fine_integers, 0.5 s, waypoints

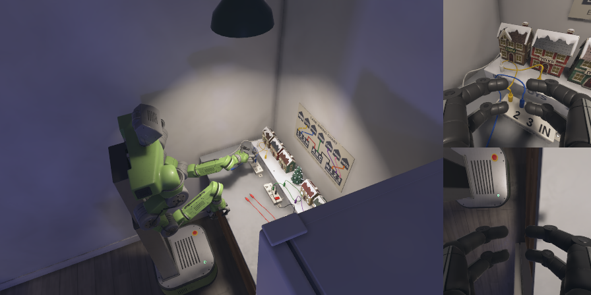R 292 -158 49, 0 0 -100, 100 0 0, 20, tips 19 -18 131, 18 18 131, -18 19 131, -18 -19 131. L 640 141 146, 81 42 -40, 46 -89 -1, 21, tips 18 18 131, 18 -19 131, -18 -19 131, -18 19 131. Base. Camera 77 -1041 1532, 21 67 -71, 93 -36 -7
29179,-15764,4860,22232,22159,-5,2033,1877,-1817,13079,1842,1816,13082,-1842,1861,13091,-1842,-1886,13056,64047,14131,14649,-23632,-5687,-15402,2136,1832,1846,13060,1842,-1890,13054,-1842,-1898,13083,-1842,1901,13079,0,0,0

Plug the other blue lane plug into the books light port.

29196,-15771,4850,22221,22148,-19,2034,1876,-1817,13078,1842,1808,13088,-1842,1924,13103,-1842,-1870,13046,58908,15944,12093,-29718,-4811,-5794,2096,1833,1837,13060,1842,-1930,13095,-1842,-1922,13134,-1842,1962,13032,0,-2,-1
